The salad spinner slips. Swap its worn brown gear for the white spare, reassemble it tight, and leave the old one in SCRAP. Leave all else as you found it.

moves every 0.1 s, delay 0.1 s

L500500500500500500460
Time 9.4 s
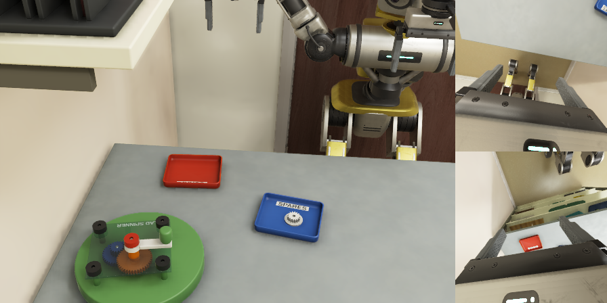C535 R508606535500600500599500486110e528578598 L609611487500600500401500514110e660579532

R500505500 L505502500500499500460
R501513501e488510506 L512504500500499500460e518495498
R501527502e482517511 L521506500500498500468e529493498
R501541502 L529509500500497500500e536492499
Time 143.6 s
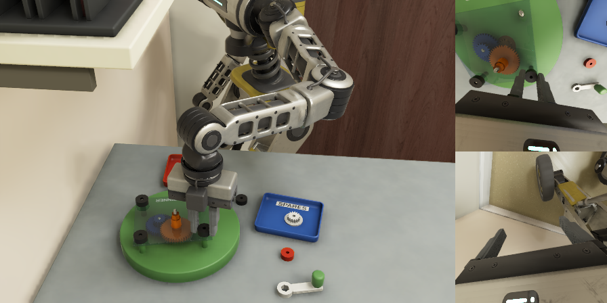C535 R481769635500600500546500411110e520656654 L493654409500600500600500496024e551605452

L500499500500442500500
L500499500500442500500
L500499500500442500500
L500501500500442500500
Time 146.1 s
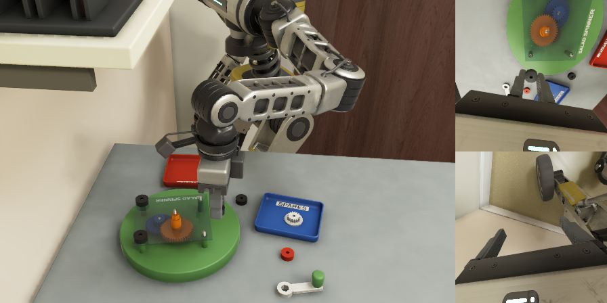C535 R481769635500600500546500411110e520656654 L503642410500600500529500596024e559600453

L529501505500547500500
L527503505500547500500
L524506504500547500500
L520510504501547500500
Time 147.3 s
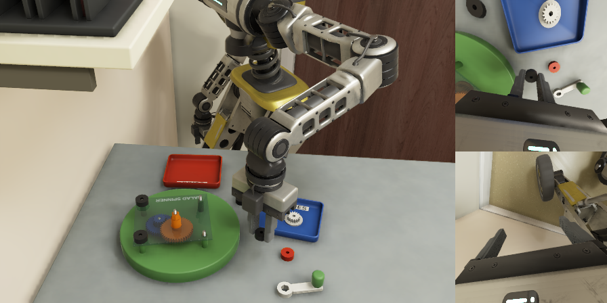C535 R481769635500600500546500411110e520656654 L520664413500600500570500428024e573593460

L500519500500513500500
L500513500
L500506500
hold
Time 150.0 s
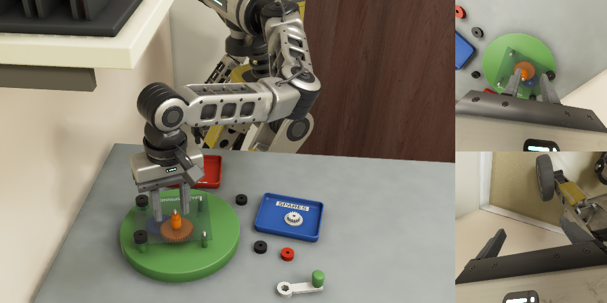C535 R481769635500600500546500411110e520656654 L471643406500600501401500485038e525604451

L476508496499527500500
L490510498499517500500
L498507499500508500500
hold
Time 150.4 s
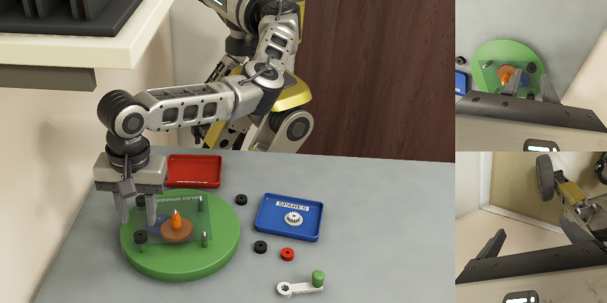C535 R481769635500600500546500411110e520656654 L465646405500600500401500513038e517603452

hold
hold
L500505500
L500510500
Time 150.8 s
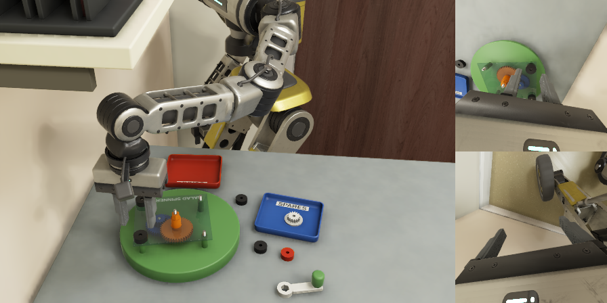C535 R481769635500600500546500411110e520656654 L464647405500600500401500514038e518604452

L501515499
L501519500
L500517500
L500511500
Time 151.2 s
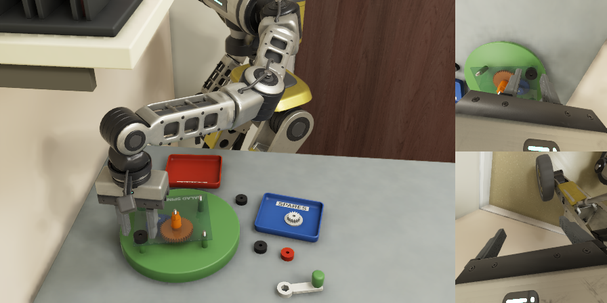C535 R481769635500600500546500411110e520656654 L465654405500600500401500513038e518607452

L500505500
hold
hold
L500500500500501500462
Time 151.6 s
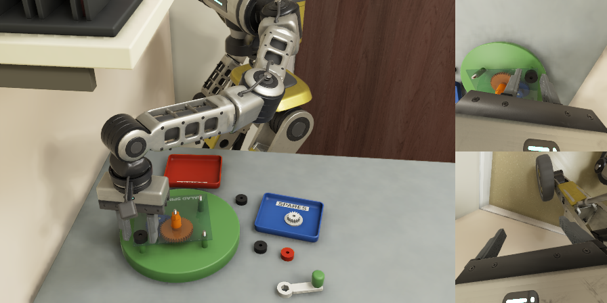C535 R481769635500600500546500411110e520656654 L465655405500600500401500514033e518607452

hold
L500500500500500500500
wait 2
L500501500
L500502500500498500500
L500502500500490500500
L500502500500479500500
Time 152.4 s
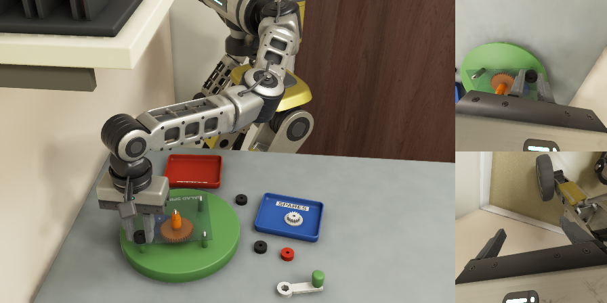C535 R481769635500600500546500411110e520656654 L465655405500600500400500508024e518607452

L500502500500466500500
L500501500500454500500
L500501500500447500500
L500500500500444500500
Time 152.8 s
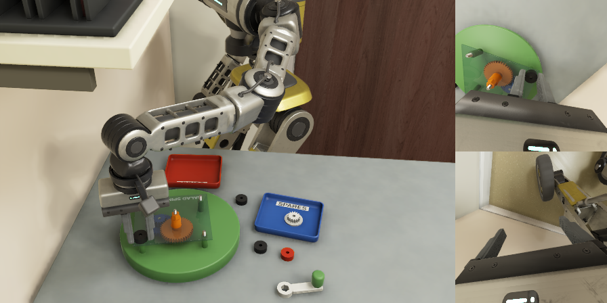C535 R481769635500600500546500411110e520656654 L465655405500600500410500456024e518608452

L500500500500443500500
L499500500500443500500
L499500499500444500500
L499500499500444500500
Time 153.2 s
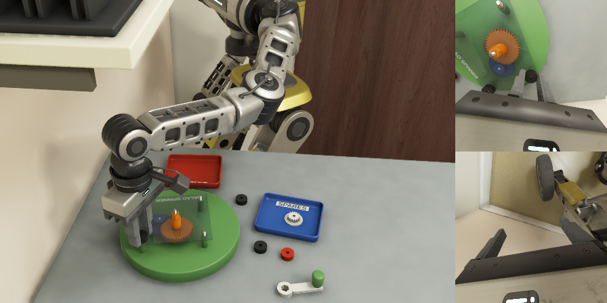C535 R481769635500600500546500411110e520656654 L465655405500600500474500403024e518608452

L499500499500444500500
L500500500500444500500
L500500500500444500500
L500500500500444500500
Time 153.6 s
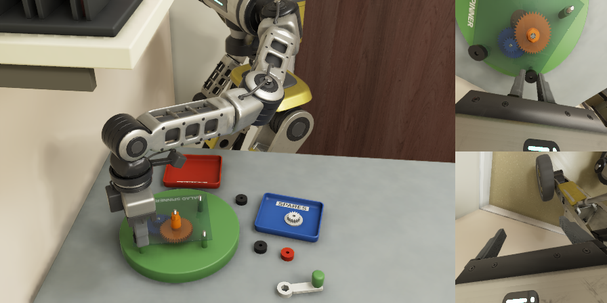C535 R481769635500600500546500411110e520656654 L465655405500600500564500423024e518609453

L500500499500444500500
L500500499500444500500e496505501
L500500499500444500500
L500500500500444500500
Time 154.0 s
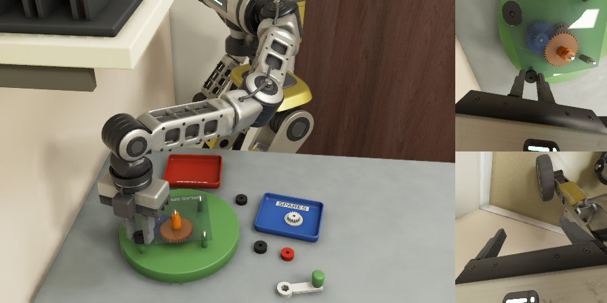C535 R481769635500600500546500411110e520656654 L465655405500600500599500486024e517611453

L500500500500444500500
L500500500500444500500
L500500500500444500500
L500500500500444500500
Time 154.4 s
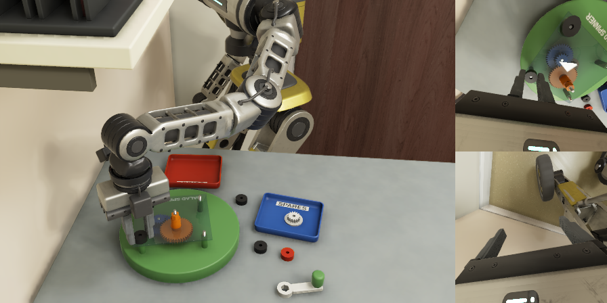C535 R481769635500600500546500411110e520656654 L464655405500600500569500573024e517612453

L501500500500444500500
L501500500500444500500
L501500500500444500500
L501500500500448500500
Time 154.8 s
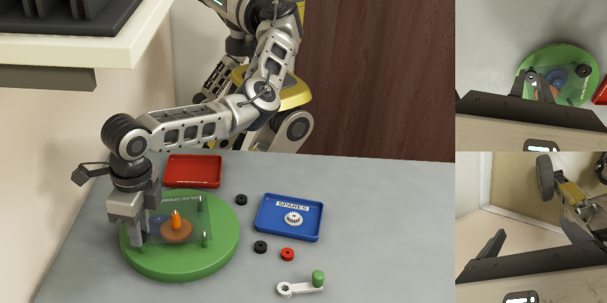C535 R481769635500600500546500411110e520656654 L464655405500600500491500600024e516613454

L501500501500467500500
hold
hold
hold
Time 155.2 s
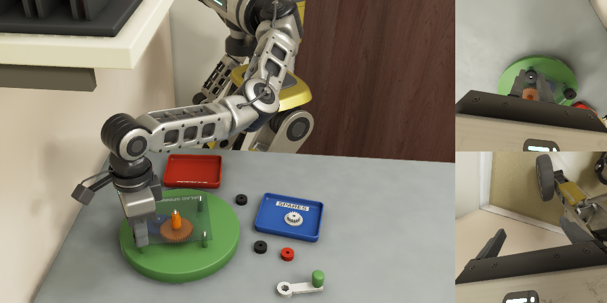C535 R481769635500600500546500411110e520656654 L465655405500600500462500593024e516613454

L500500500500500500500
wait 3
L500500500500501500510
L500500500500500500509
L500500500500500500500
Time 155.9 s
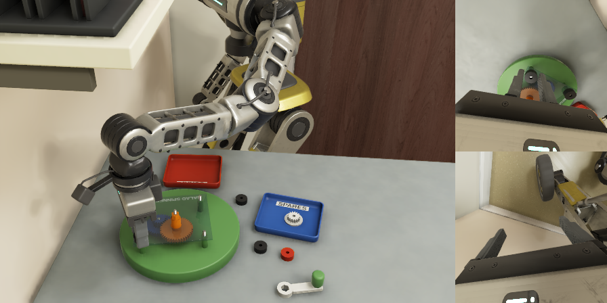C535 R481769635500600500546500411110e520656654 L465655405500600500462500593033e516613454

hold
L500500500500509500500
L500500500500531500500
L500500500500550500500
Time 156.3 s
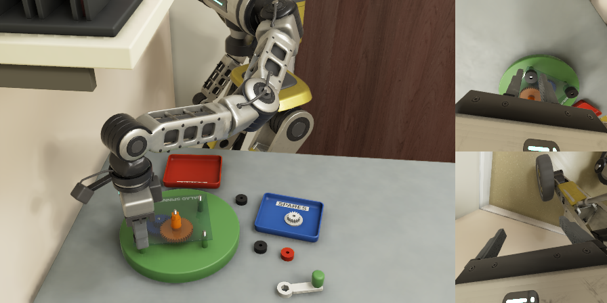C535 R481769635500600500546500411110e520656654 L465655405500600500493500600033e516613454

L500499500500557500500
L500499500500558500500
L500500500500557500500
L500500500500557500500
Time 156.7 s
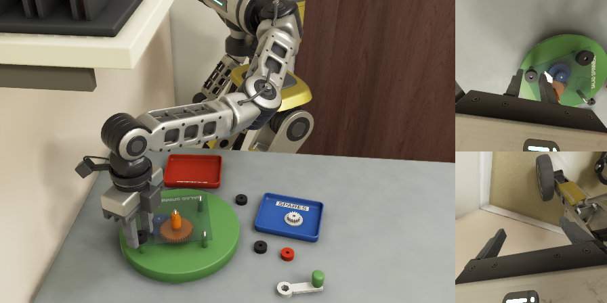C535 R481769635500600500546500411110e520656654 L465655405500600500564500577033e517611453

L500500500500558500500
L500500500500558500500
L500500500500557500500
L500500500500557500500
